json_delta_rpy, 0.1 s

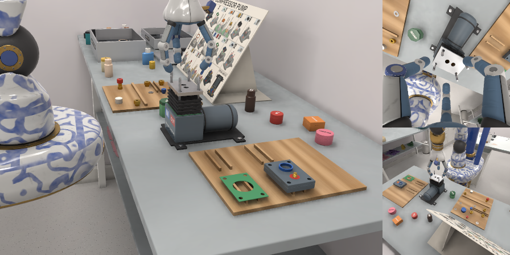R 418 30 176, 1 -2 -100, 2 -100 2, 74, tips 0 -45 146, 39 23 147, -39 23 147. Base. Camera 167 -825 406, 28 87 -40, 96 -29 3

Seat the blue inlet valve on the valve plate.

{}
